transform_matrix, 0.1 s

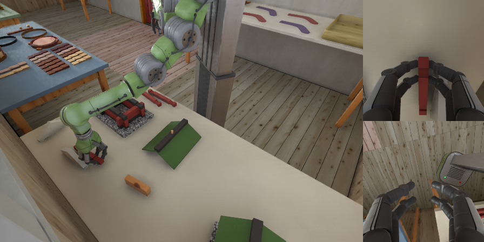R 68 -493 216, 0 0 -100, -34 94 0, 33, tips 19 -25 146, 18 24 146, -18 24 147, -18 -24 147. L 568 306 30, 0 0 -100, 77 64 0, 16, tips 19 16 146, 18 -16 146, -18 -16 146, -18 16 146. Base. Camera 390 912 756, -23 -68 -70, -95 33 0
right matrix: -0.939 -0.344 0.001 0.068 -0.344 0.939 -0.002 -0.493 0.000 -0.002 -1.000 0.216; gripper: 0.033; thumb: 0.019 -0.025 0.146; index: 0.018 0.024 0.146; middle: -0.018 0.024 0.147; ring: -0.018 -0.024 0.147
left matrix: -0.638 0.770 -0.003 0.568 0.770 0.638 0.004 0.306 0.005 0.001 -1.000 0.030; gripper: 0.016; thumb: 0.019 0.016 0.146; index: 0.018 -0.016 0.146; middle: -0.018 -0.016 0.146; ring: -0.018 0.016 0.146
base: 0.000 0.000 0.000

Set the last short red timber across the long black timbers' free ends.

right matrix: -0.939 -0.344 0.002 0.067 -0.344 0.939 -0.002 -0.493 -0.001 -0.003 -1.000 0.216
left matrix: -0.708 0.706 -0.004 0.552 0.706 0.708 0.005 0.291 0.006 0.001 -1.000 0.069; gripper: 0.001; thumb: 0.019 0.003 0.141; index: 0.018 0.002 0.138; middle: -0.018 0.000 0.140; ring: -0.018 0.000 0.139
